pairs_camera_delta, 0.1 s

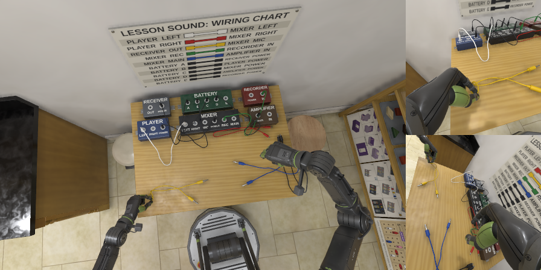R 263 98 885, -1 22 98, -89 -46 9, 17, tips 15 24 124, 15 69 125, 7 44 75, -10 40 66, -21 39 60. L -250 313 1059, 51 9 86, 21 95 -22, 0, tips 15 -41 124, 16 -55 125, 7 -45 63, -10 -43 56, -22 -42 51. Base. Camera 1965, 0 -21 -98

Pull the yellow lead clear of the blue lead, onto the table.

R: position x=+0 y=+0 z=+0 rotation rx=-0.1 ry=+0.0 rz=+0.0 grip=+1 thumb thumb_x=+0 thumb_y=+0 thumb_z=+0 index index_x=+0 index_y=+0 index_z=+0 middle middle_x=+0 middle_y=+0 middle_z=+0 ring ring_x=+0 ring_y=+0 ring_z=-1 little little_x=+0 little_y=+0 little_z=+0 | L: position x=-4 y=+3 z=+6 rotation rx=-0.1 ry=-0.8 rz=+0.4 thumb thumb_x=+1 thumb_y=-15 thumb_z=-6 index index_x=+2 index_y=+15 index_z=-6 ring ring_x=-1 ring_y=+0 ring_z=+0 little little_x=+1 little_y=+1 little_z=+0 | base forward=+0 left=+0 turn_left=+0.0
